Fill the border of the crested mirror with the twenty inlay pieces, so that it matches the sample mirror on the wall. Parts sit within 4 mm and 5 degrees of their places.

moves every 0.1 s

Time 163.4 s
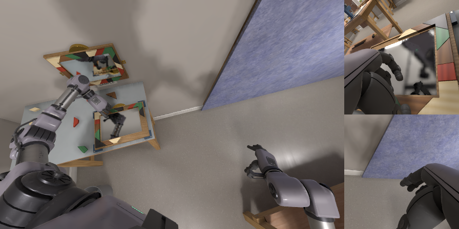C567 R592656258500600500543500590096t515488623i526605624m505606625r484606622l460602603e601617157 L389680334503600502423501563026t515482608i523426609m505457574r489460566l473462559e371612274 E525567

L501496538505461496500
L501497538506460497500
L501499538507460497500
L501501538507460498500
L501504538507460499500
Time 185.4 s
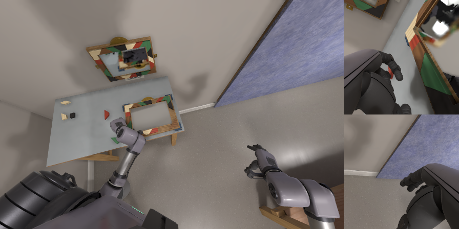C567 R591657258500600500543500590096t515488623i526605624m505606625r484606622l460602603e602617157 L417681303457590489539508408026t516482608i523425610m505457574r489460566l473462559e424651210 E525567

hold
hold
hold
hold
hold
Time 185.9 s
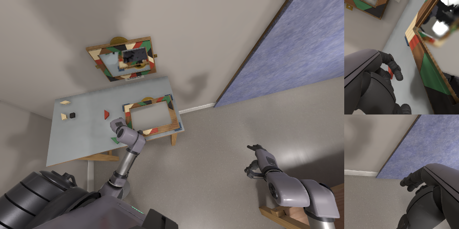C567 R592657258500600500543500590096t515488623i526605624m505606625r484606622l460602603e601617157 L417681303457590489539508408026t516482608i523425610m505457574r489460566l473462559e423651210 E525567

hold
L490498508501493499500
L478495517502486497500
L467492526502480495500
L461492528502476494500
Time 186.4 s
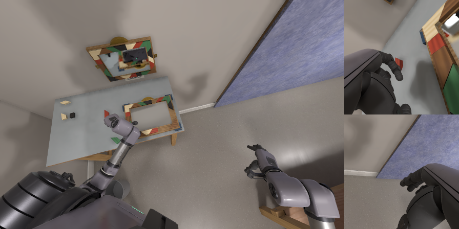C567 R592656258500600500543500590096t515488623i526605624m505606625r484606622l460602603e601617157 L408679311465592483559507420026t516482608i523425610m505457574r489460566l473462559e411651222 E525567

L458493528503474495500
L456493527504473495500
L455494524504473495500
L453494522505473496500
L452496518505474497500
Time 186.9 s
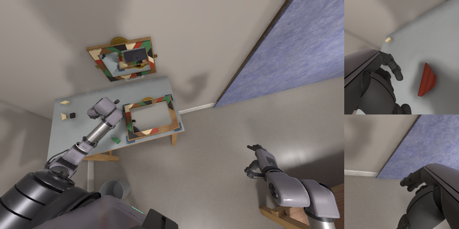C567 R592657258500600500543500590096t515488623i526605624m505606625r484606622l460602603e601617157 L385677324484596478590505458026t516482608i523425610m505457574r489460566l473462559e383637247 E525567

L450498515506473497500
L447499511506473497500
L447500508506474497500
L444502504507473498500
L443504502507473499500
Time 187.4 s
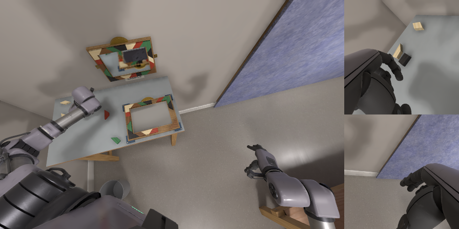C567 R592656258500600500543500590096t515488623i526605624m505606625r484606622l460602603e601617157 L356677329498599485600503507026t516482608i523425610m505457574r489460566l473462559e363609260 E525567

L441505498507473500500
L441505496506474500500
L439506494506474501500
L439507493507474502500
L449507492506478503500
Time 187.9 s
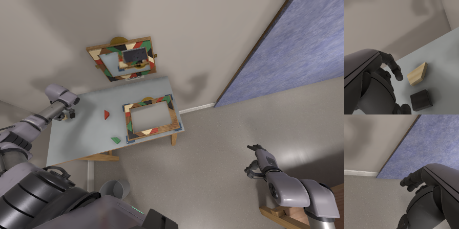C567 R592657258500600500543500590096t515488623i526605624m505606625r484606622l460602603e601617157 L324680327502600497585500553026t516482608i523425610m505457574r489460566l473462559e361602265 E525567

L461506493504483503500
L479504496502491502500
hold
hold
L501501500
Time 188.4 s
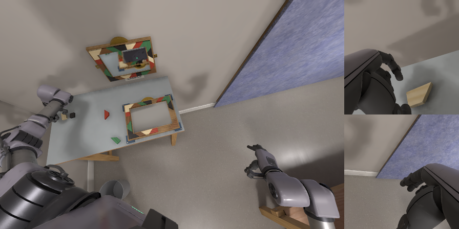C567 R592656258500600500543500590096t515488623i526605624m505606625r484606622l460602603e601617157 L316681326500600500578500562026t516482608i523425610m505457574r489460566l473462559e365607267 E525567

B499500500
B490500500
B476501500
B463502500
B458502500
